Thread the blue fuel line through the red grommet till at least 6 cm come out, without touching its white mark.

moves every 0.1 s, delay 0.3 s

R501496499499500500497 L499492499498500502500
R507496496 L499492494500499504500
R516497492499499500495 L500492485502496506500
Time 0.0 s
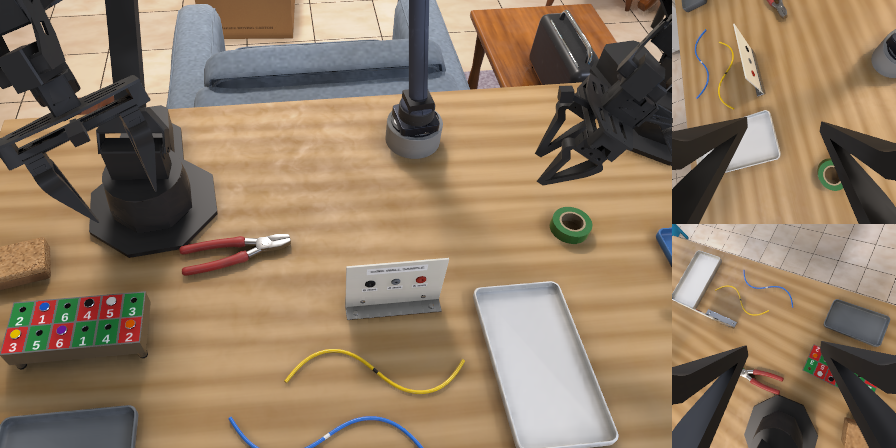C551 R445623356539585465419514443066 L567644387453587489519523595066

R531499484499498501500 L501494471506492510500
R543503476499496502495 L502497458508489514500
R552508472499496503500 L502502451510486517500
R556513470498495503494 L502507449510485518500
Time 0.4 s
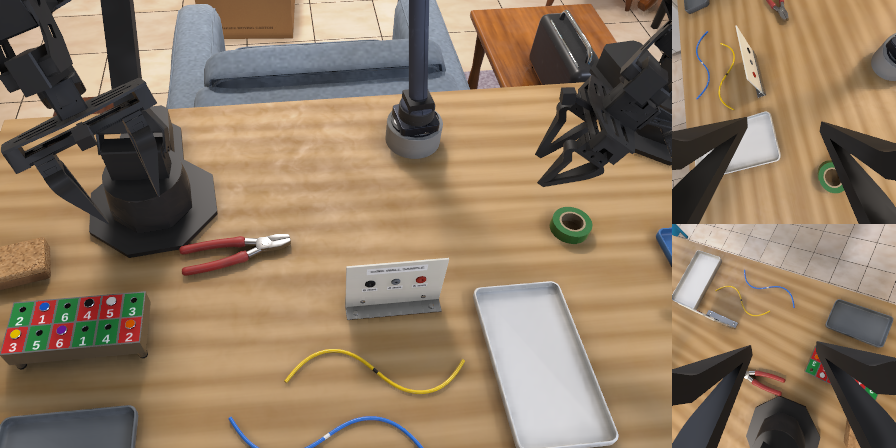C551 R449624354539586466419515443058 L567644384450586490516520597066

R556516470498495503500 L501511449509483518500
R556519470498495502495 L500515450507483518500
R555521471498496502500 L500515455505484516500
R554524471497496502495 L500513463503487513500
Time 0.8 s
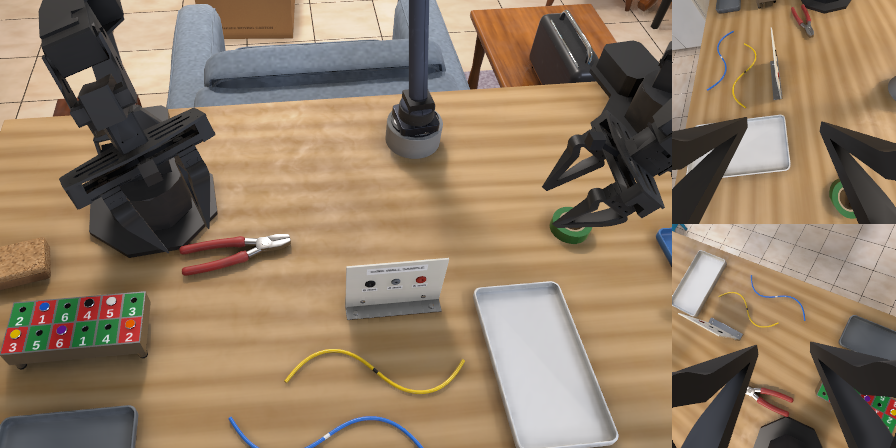C551 R464628347538587469421513440047 L569647371439579492500510599066

R553525471497495502500 L499506474502491509500
R553526471497495502495 L498500484
R551527471497495501500
R550528472497495501495 L498491494
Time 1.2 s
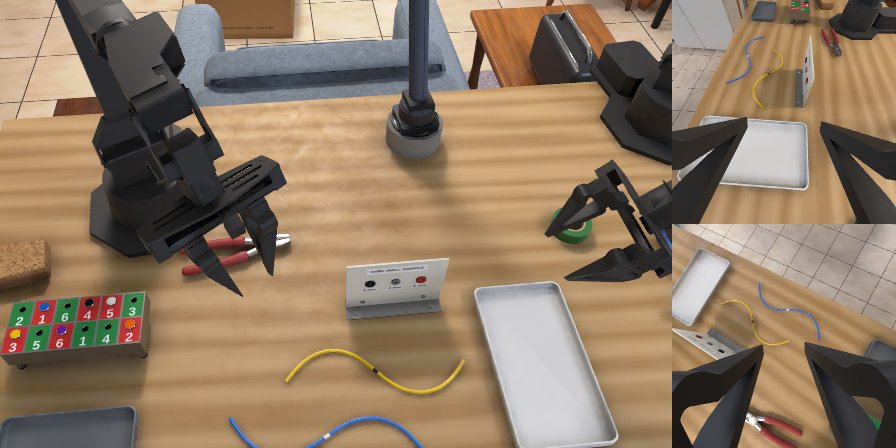C551 R481638338536589471423511437037 L569655358430570487483501599066

R549530472497494501500
R549532473496494501500
R549535473496493501500
R547537474496493501500
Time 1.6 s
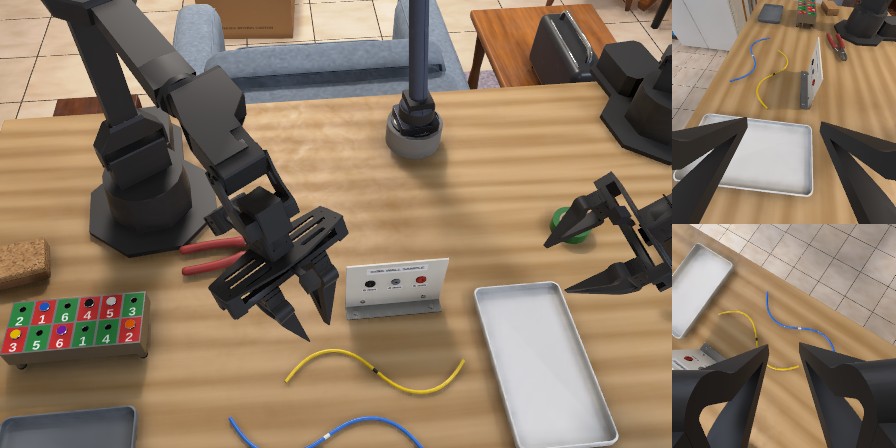C551 R497649330535590473427508432027 L569657357428569487481499598066

R543541476496492501500
R539545478495491501500
R531542483495490501500
R522535487495491500500
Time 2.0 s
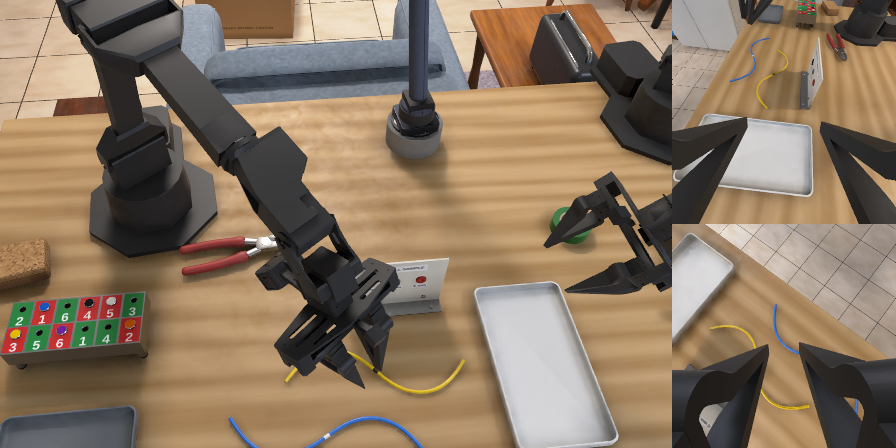C551 R512663323534590474432504427027 L569657357428568487481499598066

R514521491496494499500
R509508493
hold
hold
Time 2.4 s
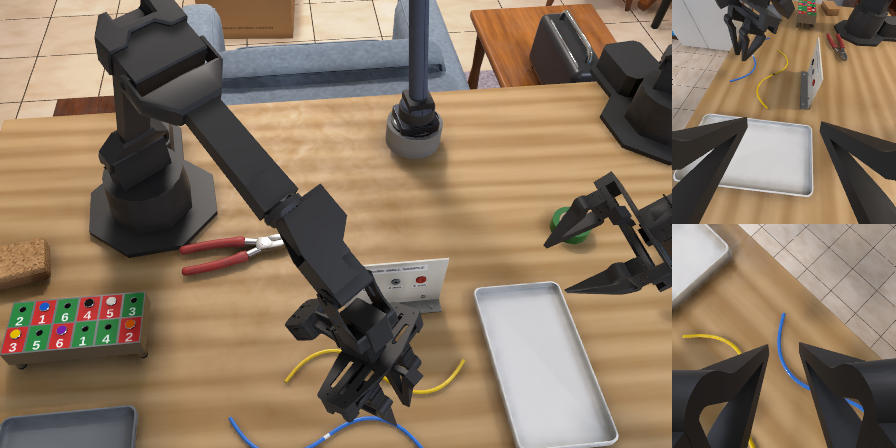C551 R520680318534591475441500419027 L569657357428568487481499598066

R505494497498500498491
R505505499
R506518502498501498500
R506526504
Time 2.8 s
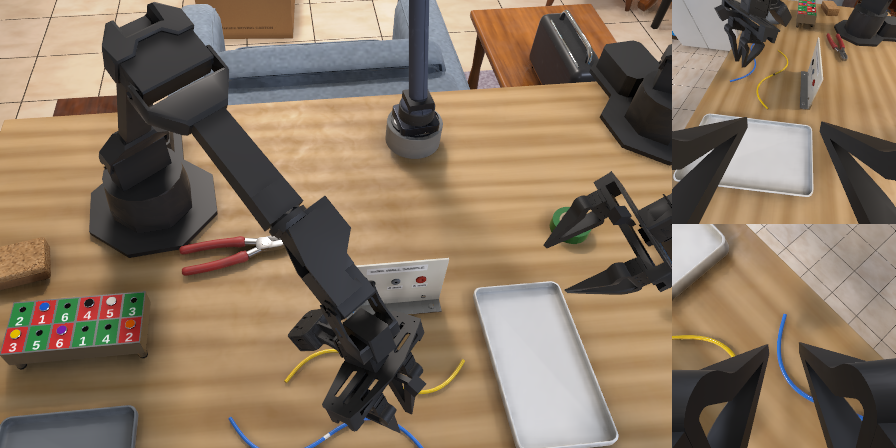C551 R520682318534590475441500419027 L569657357428568486481499598066

R505525504
R504516502499501499500
hold
hold
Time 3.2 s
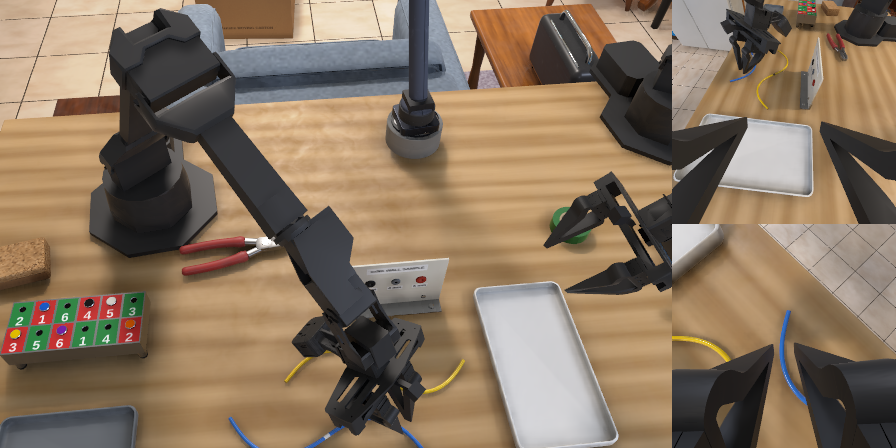C551 R522688319535590474441500420018 L569657357428568486481499598066

R502499499499500499481
hold
hold
hold
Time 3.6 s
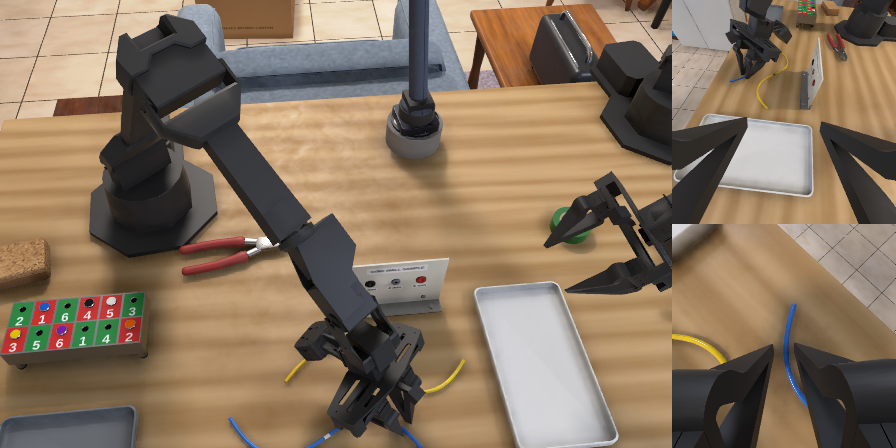C551 R522691319535590473440499420018 L569657356428568486481499598066

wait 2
R502476494497494500500
R506456494495485501500
R508441497495475503500
R510433500495468503500
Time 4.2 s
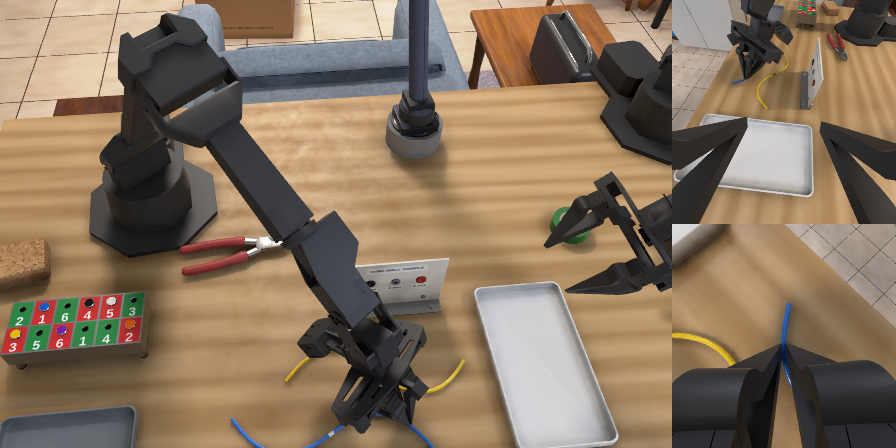C551 R523691320535590474441500419003 L569657356428568486481499598066

R510437505495464502500
R508446508496463502500
R508460511498463501500
R509470512500463501500
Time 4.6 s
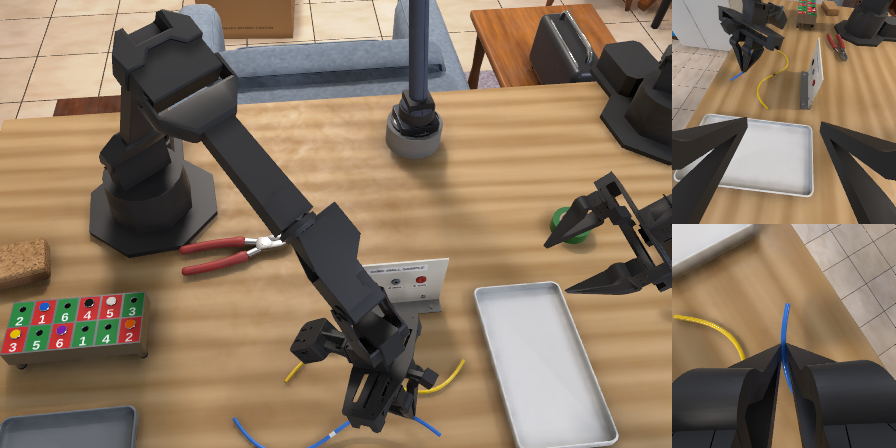C551 R524683321535592481463495407003 L569657356428568486481499598066

R509478514500462499500
R510485515500462497500
R510488517500462495500
R510489517500463493500
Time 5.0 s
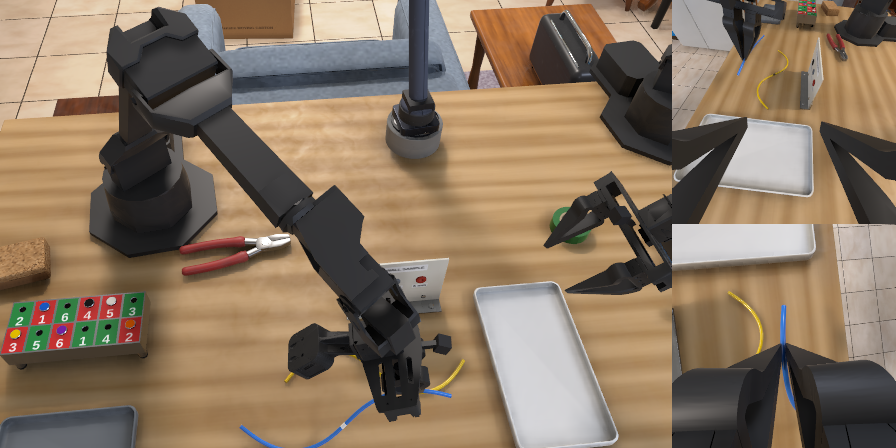C551 R526672325536593496507492401003 L569657356428568486481499598066

R510491518499463491500
R510493518499463489500
R509495518499464487500
R509497519499464485500
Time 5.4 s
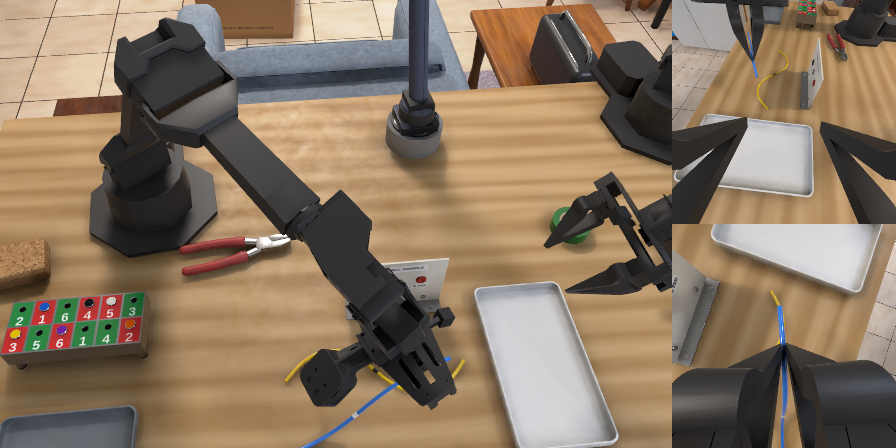C551 R528671331536592513550492414003 L569657356428568486481499598066

R506501520499465484500
R504503522499466483500
R503506522499467482500
R503506522499469482500
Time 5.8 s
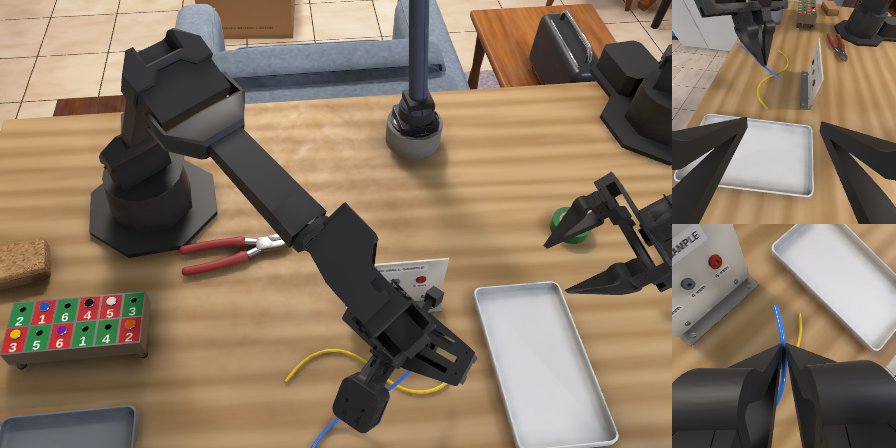C551 R530672337538588529581483444003 L569657356428568486481499598066

R504500521498479486500
R504493519498489490500
R504489514
R505484508
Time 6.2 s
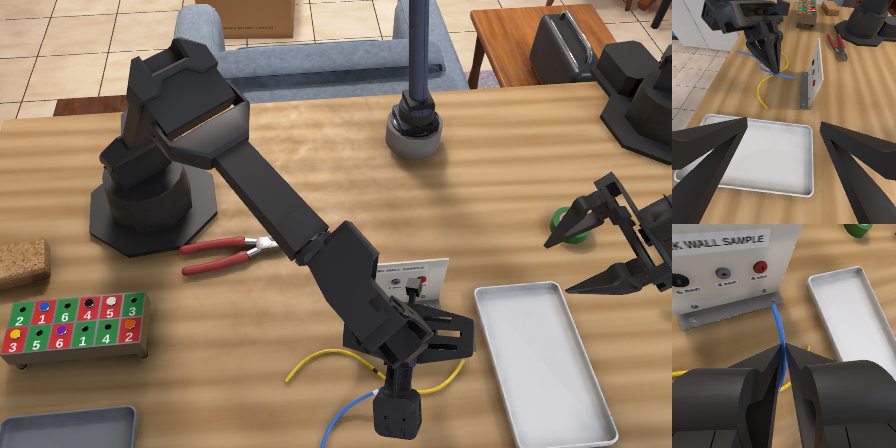C551 R531675345540580544591463484003 L569657356428568486481499598066

hold
hold
hold
R502480499499504497500
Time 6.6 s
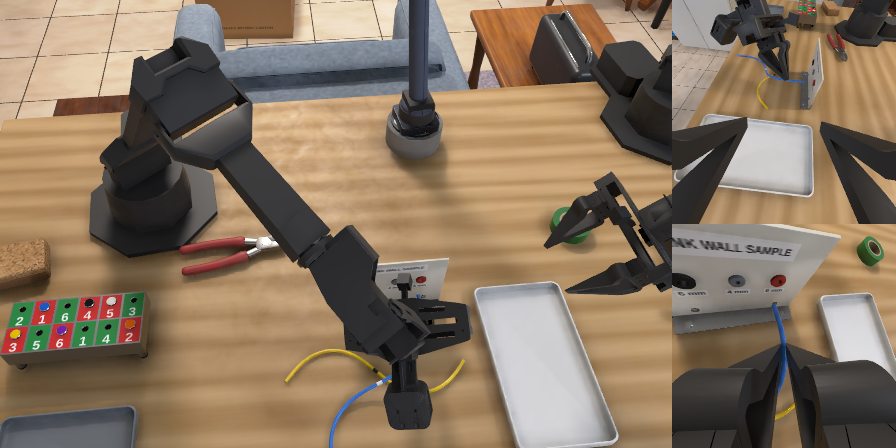C551 R531677350540578547591460489003 L569657356428568486481499598066

R500478499501506497500
R500477500
R501479501
R503481503
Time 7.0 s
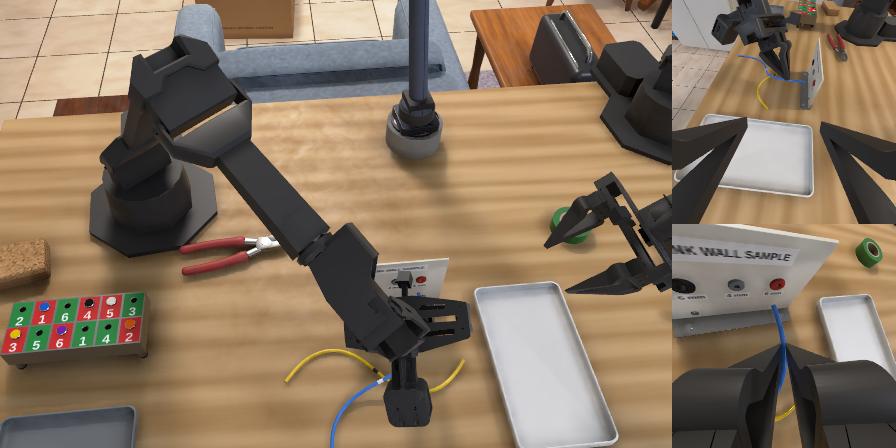C551 R531677350541578547591460487003 L569657356428568486481499598066

R505483505
hold
R505483503
hold
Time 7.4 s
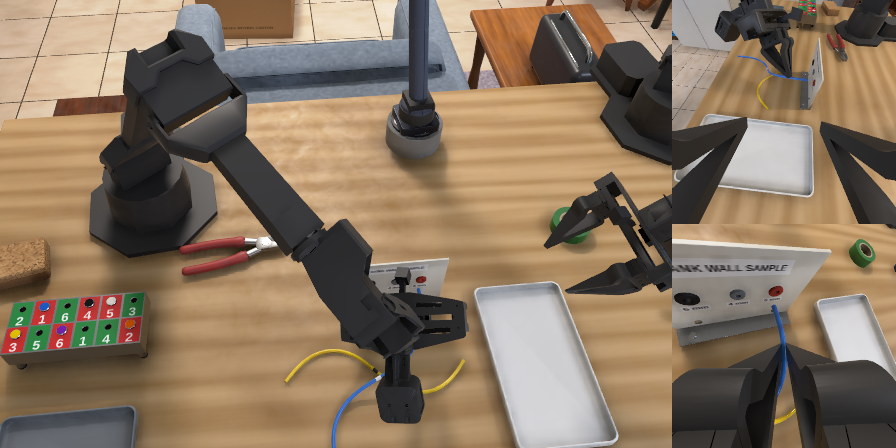C551 R531675351542577547590461483003 L569657356428568486481499598066

hold
R504482501
R505482502498501496500
R506482503
R505482502
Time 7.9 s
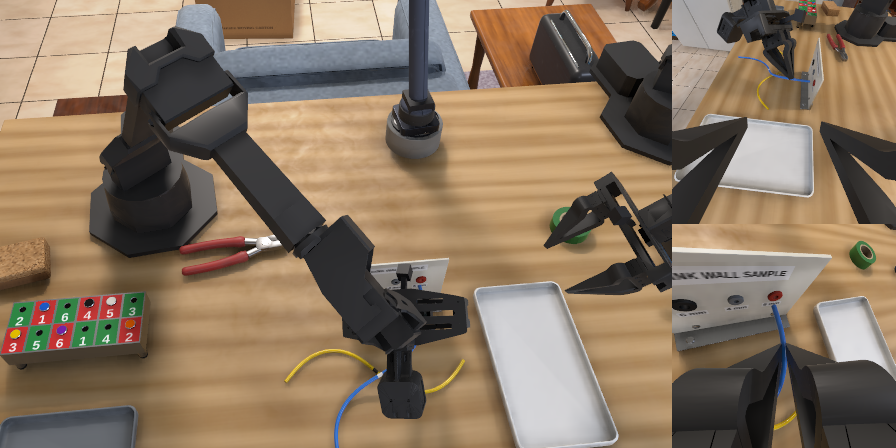C551 R531676352542577547590461483003 L569656356428568486481499598066

hold
hold
hold
R504483500497499496500
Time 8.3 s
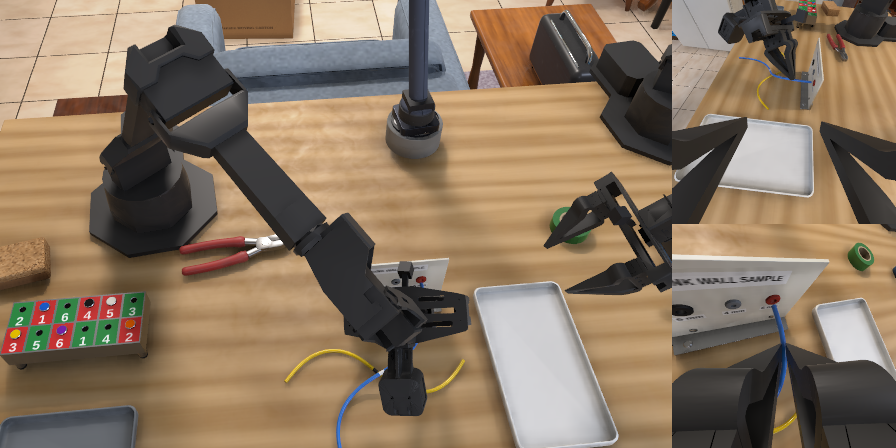C551 R532675353543577548590460483003 L569656356428568486481499598066

R504483501497498496500
R505483503
R506483504
R506483504
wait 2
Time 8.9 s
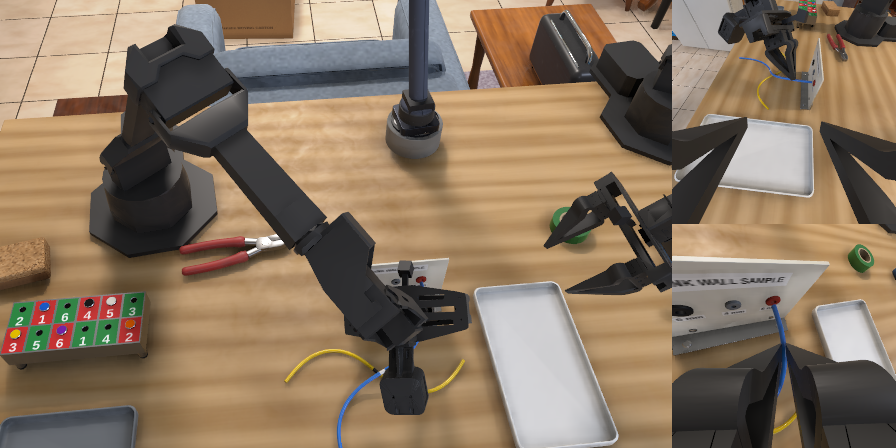C551 R532675353543577548590460484003 L569656356428568486481499598066

hold
R502484501
R502484504
R501484507
R502484509
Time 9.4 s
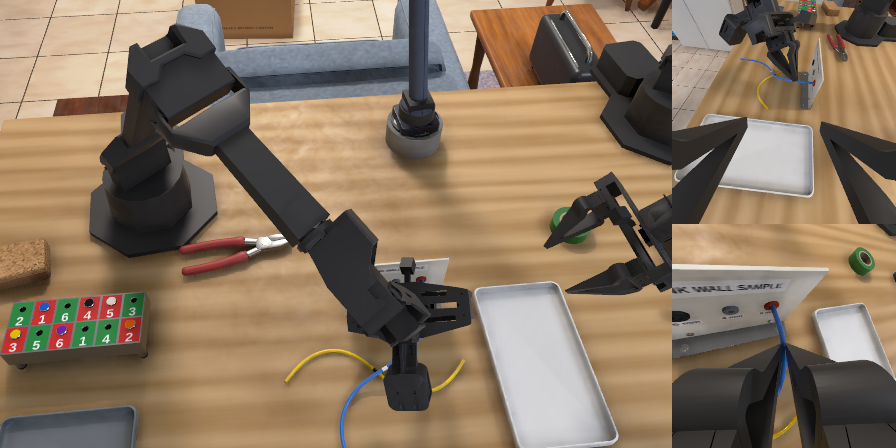C551 R533675354542577548590460485003 L569656356428568486481499598066

R502484510497500497500
R502484511496499497500
R502484511496498497500
R502484511495497497500
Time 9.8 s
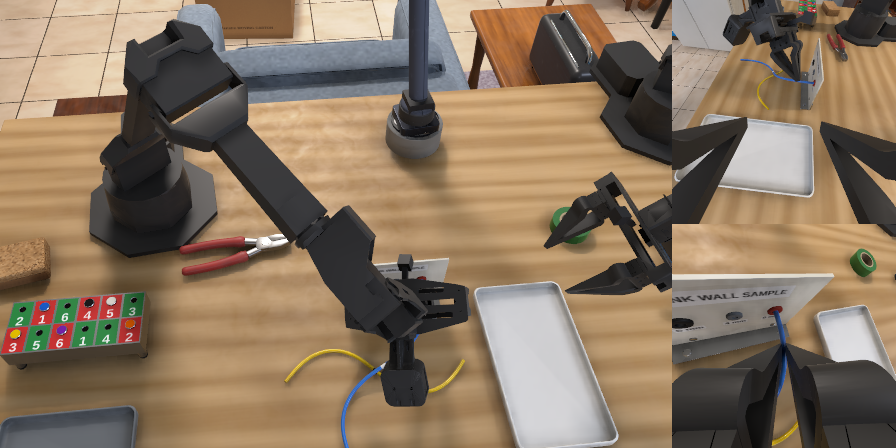C551 R532675356542577548590460484003 L569656356428568486481499598066

R503485510494496497500
R503485509494495497500
R503485507
hold
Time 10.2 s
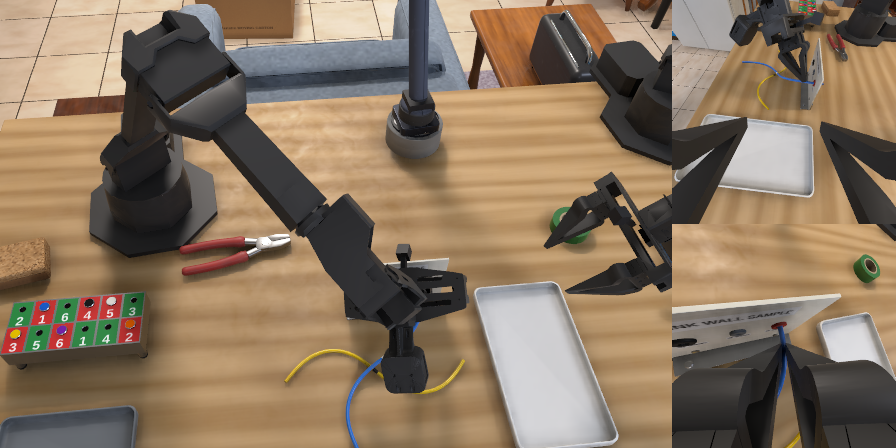C551 R532675360542577548591460486003 L569656356428568486481499598066

hold
hold
R503485499497500497519
hold
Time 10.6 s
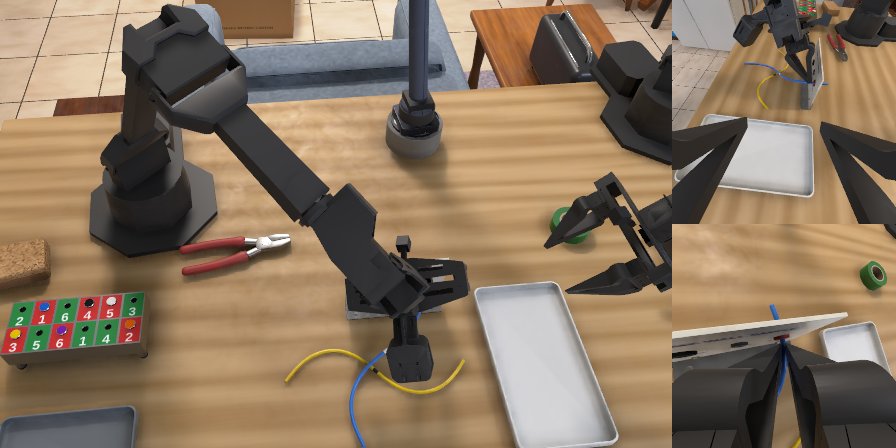C551 R532675362539579547591460491003 L569656356428568486481499598066

hold
hold
R502483498497499497500 L499491498497500501500
R498478494494498495500 L498490504494504498500
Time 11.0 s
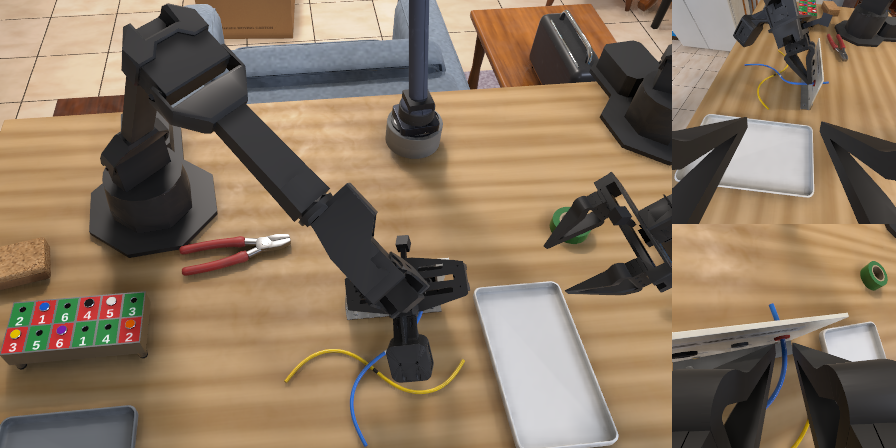C551 R532675362539579547591460491020 L569656356428568486480499598066

R493470487490496492507 L496488513491509494494
R483461478485494489500 L490486524486516488500
R471456470481494488506 L483481534481523484494
R459454468478493489500 L476478537478527482500
R450455471478493490505 L471479535476529482496
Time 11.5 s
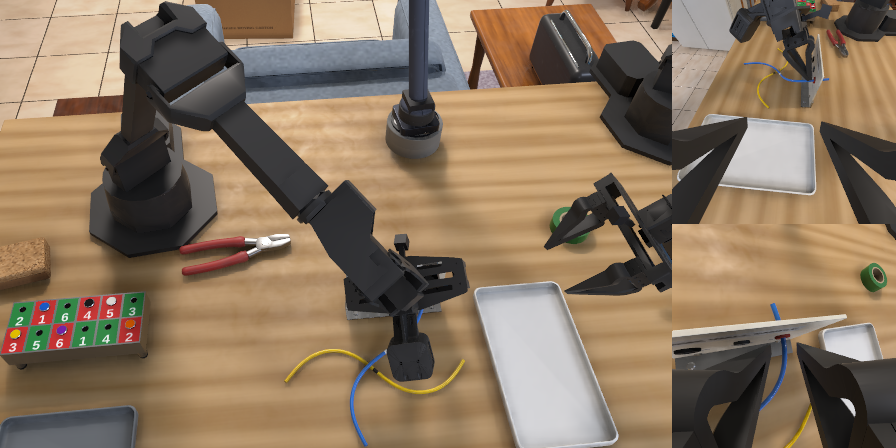C551 R531674362540580546591458495027 L569658357430570487484502599063

R444459477478493491500 L468480530475528482500
R440464482479493493500 L465480525474528483496
R437467486480494494500 L463481520474528484500
R437470489482494495500 L460485516474529484496
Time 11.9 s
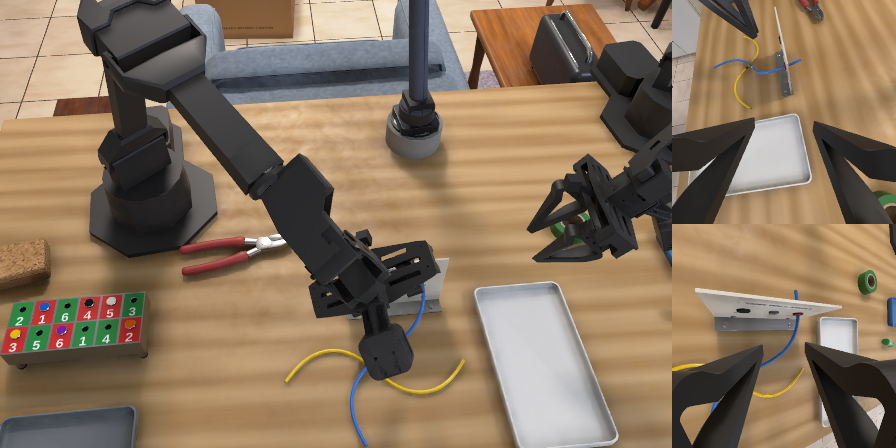C551 R520663353545583533585449512038 L563658368443582491513520597053

R445475492485496497500 L460495511475528484500
R456480495489497498500 L460502507475528483497
R473485498493498499500 L461506503475527484500
R486489500 L464510499475527484500
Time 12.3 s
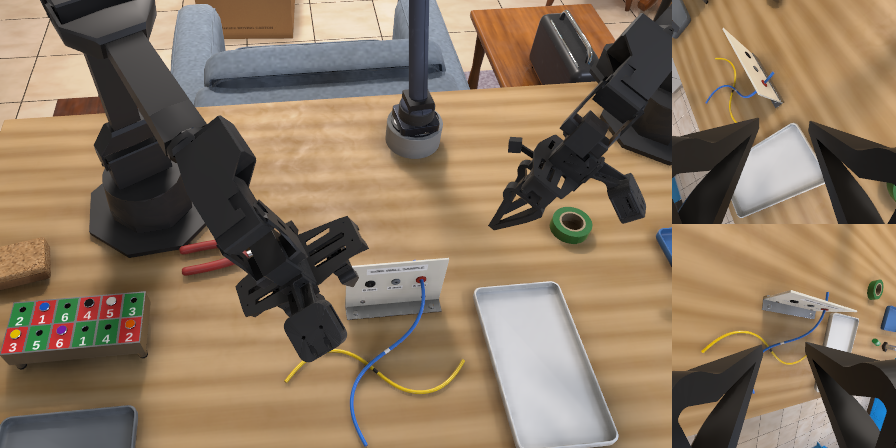C551 R500655347548586520580448530038 L552656376457589484548538579045

L467514495474527485500
L471516490474527486500
L476514488477523489500
L482510488482518492500
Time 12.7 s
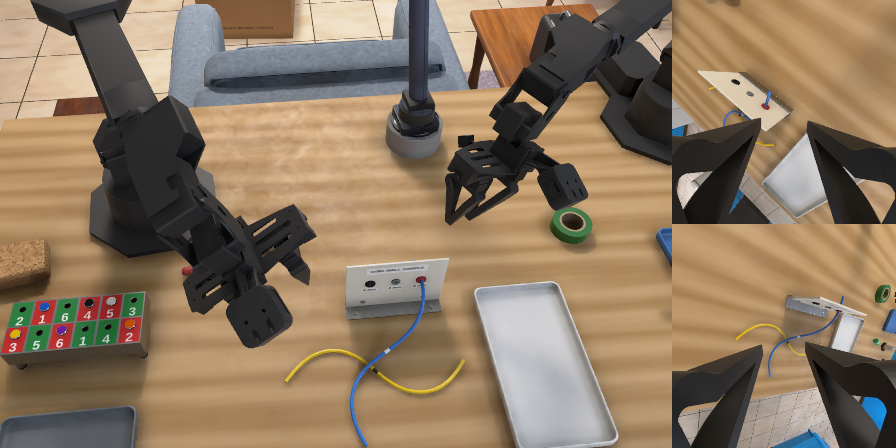C551 R489652346548587514579450536038 L540661378468591473577542549042

L489502490488511496500
L493496493
hold
hold
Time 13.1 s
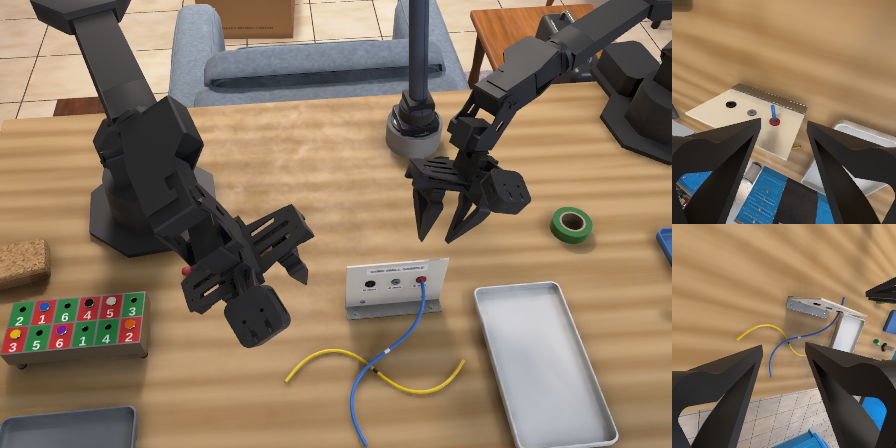C551 R488652346548587514579450536038 L533669376474587459593535514042

L489493493497499502490
L484496489497497503478
L480500486497495503500
L481503487497495502500
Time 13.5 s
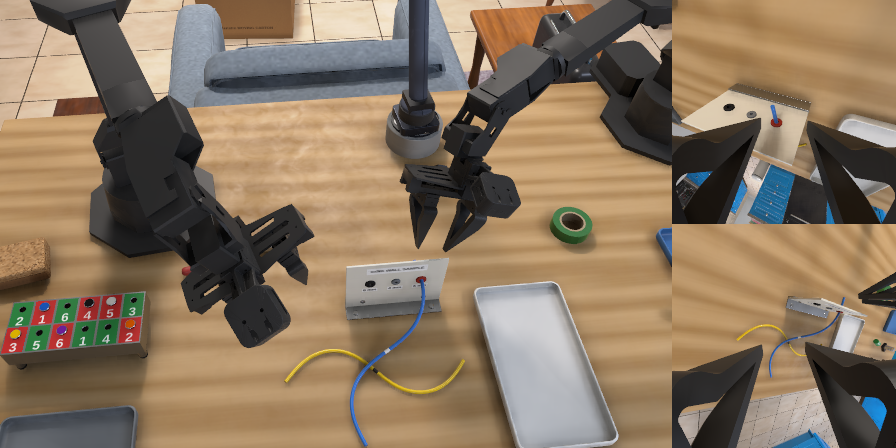C551 R488652346548587514579450536038 L533670375474586457593534511042

L487507488498496501500
L494509490
L498505493
L498498494498500502480
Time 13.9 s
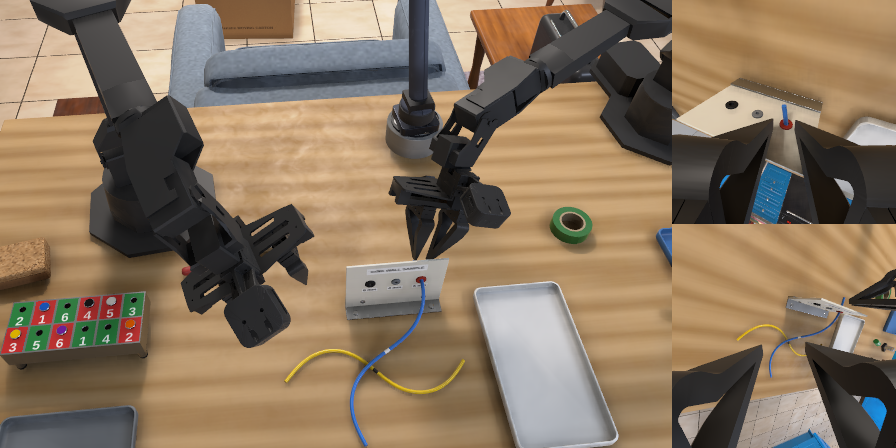C551 R488652346548587514579450536038 L529673371475585454592535515020

hold
hold
L499494497499500501500
hold
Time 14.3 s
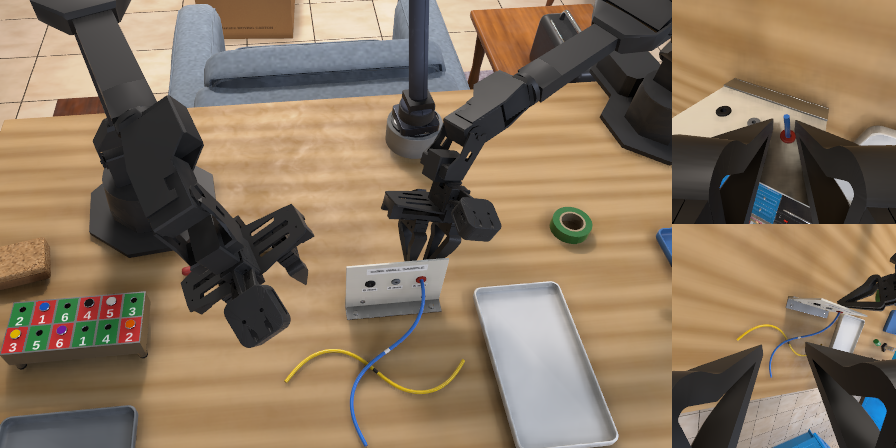C551 R488652346548587514579450536038 L527677370476585454592535516017

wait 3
L496484501498505503500
L494477506498510505500
L492475513498512506500
L489475520499511507500
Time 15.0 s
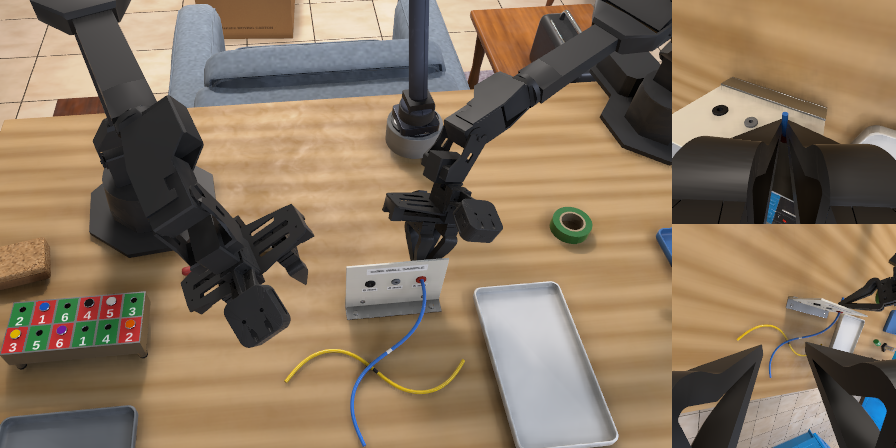C551 R488652346548587514579450536038 L528677369477586454592534517003

L487475528500510508500
L486475532501511508500
L487475534502512509500
L490475533502512509500
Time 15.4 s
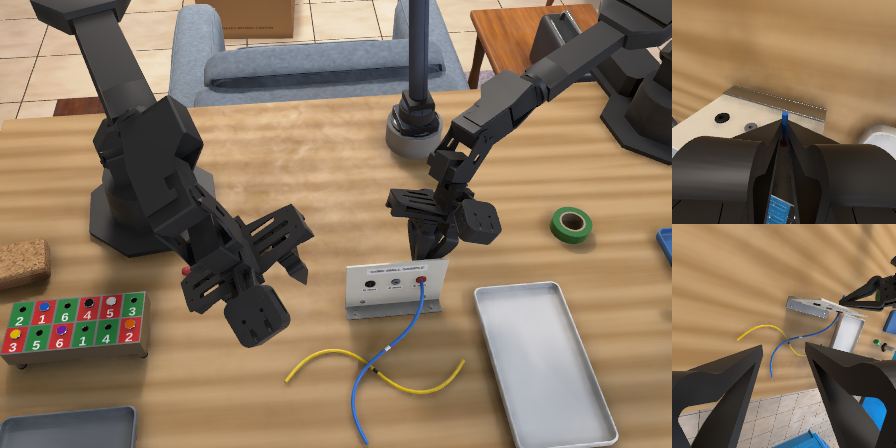C551 R488652346548587514579450536038 L528678371472586457593535508003

L492476532502512509500
L493477530502511509500
L492477527501510509500
L492477523501508508500
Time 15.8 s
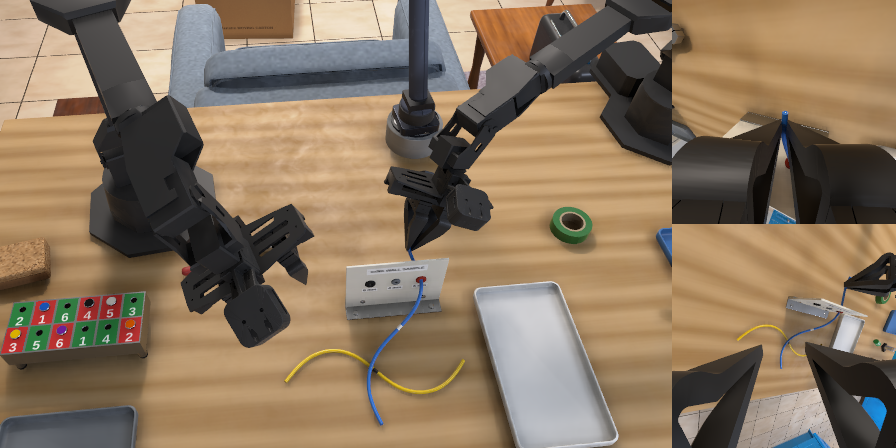C551 R488652346548587514579450536038 L526678381463586464592539498003

hold
hold
hold
L494477506
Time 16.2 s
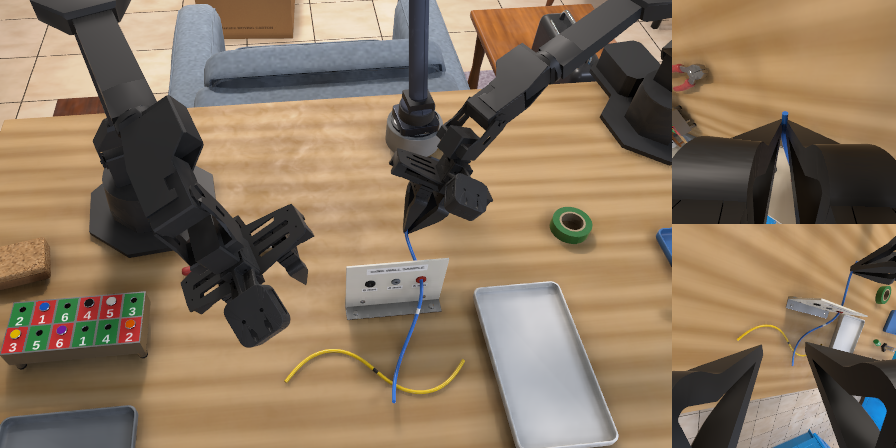C551 R488652346548587514579450536038 L525677389456585472590543490003

hold
L493477505498501505523
L493477505
hold
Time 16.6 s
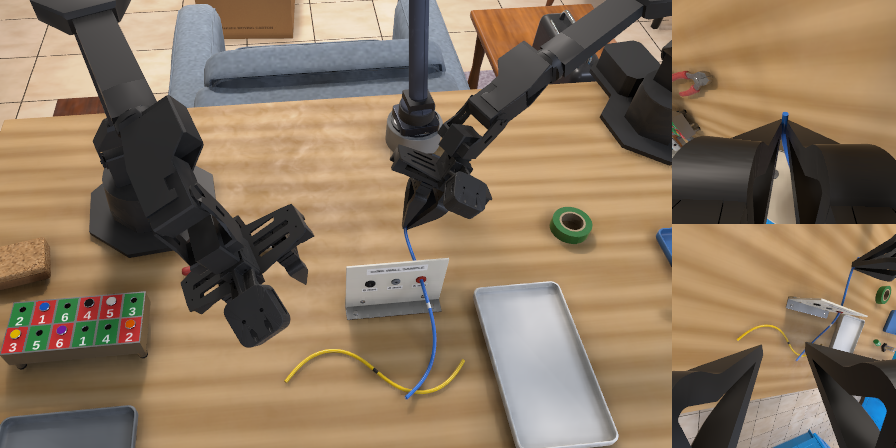C551 R488652346548587514579450536038 L525677390455585473589544490003

L495478502498501504500
L497476501498501504505
L502468503498503503500
L510456505498505503508
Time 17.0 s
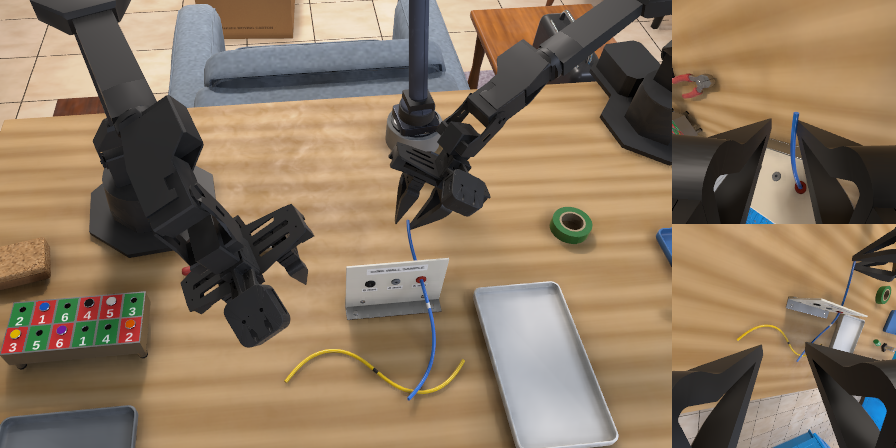C551 R488652346548587514579450536038 L524677391454585473589544489026

L521442507498509503500
L531431507499511503507
L539427504499513503500
L542428502499513504500
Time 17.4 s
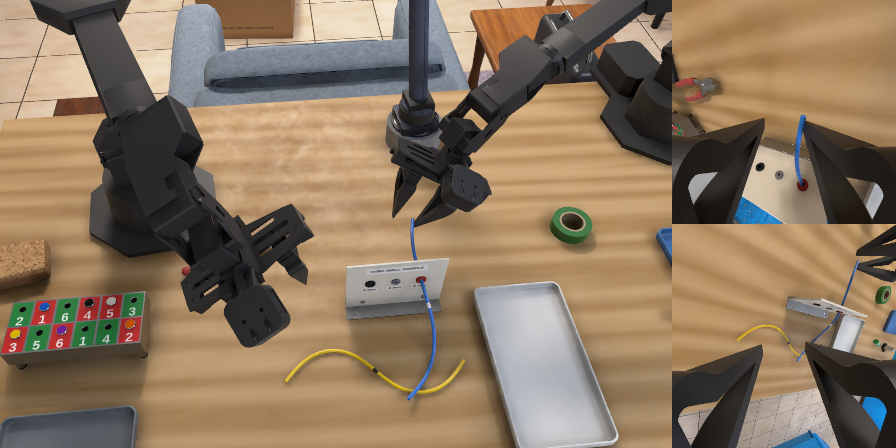C551 R488652346548587514579450536038 L525675392454585475589544486039

L538437501499511505500
L531448500500508505500
L520463501500505504500
hold
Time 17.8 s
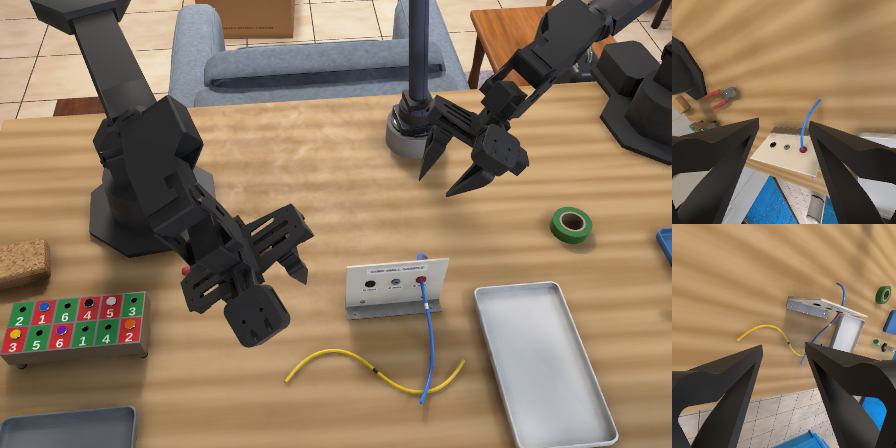C551 R488652346548587514579450536038 L536658395451585482586543472046

hold
hold
hold
hold
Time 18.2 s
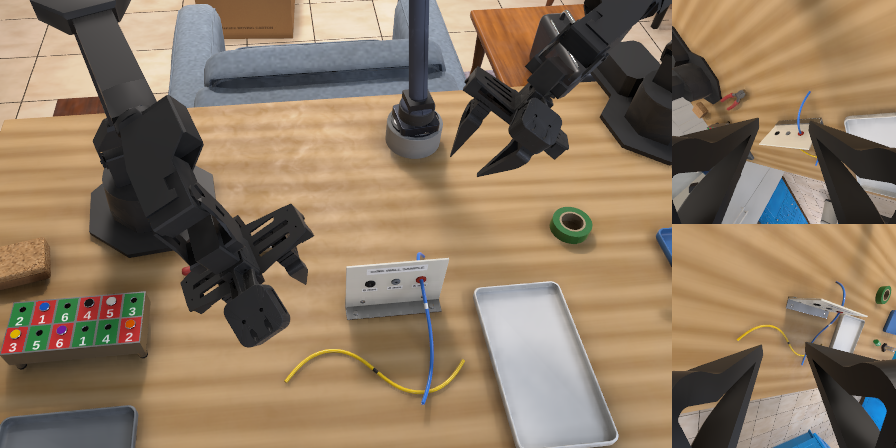C551 R488652346548587514579450536038 L544649394448584487583545466046

hold
hold
hold
hold
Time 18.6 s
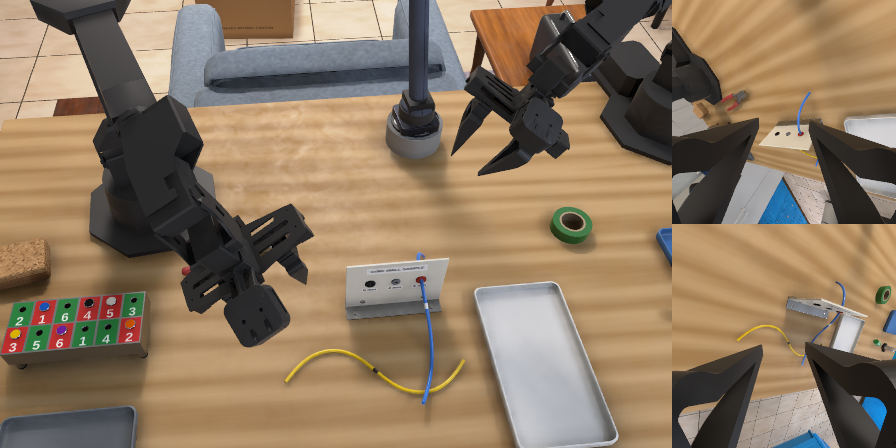C551 R488652346548587514579450536038 L544649394448585487583545466046

hold
hold
hold
hold
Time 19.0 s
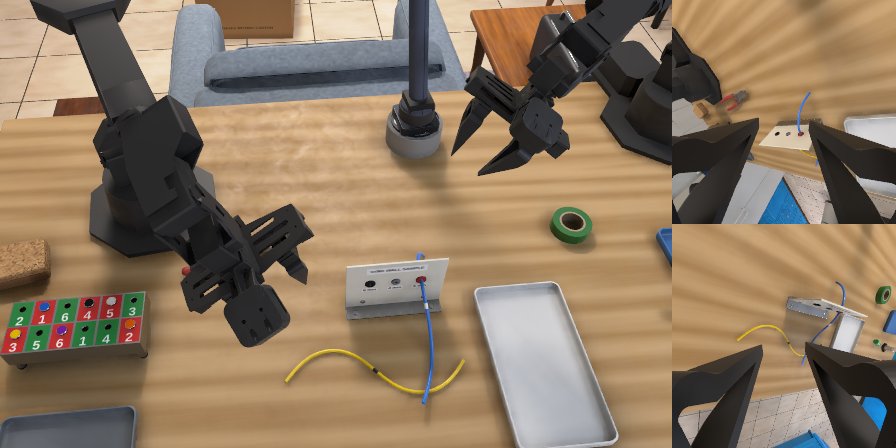C551 R488652346548587514579450536038 L544649394448585487583545466046

done
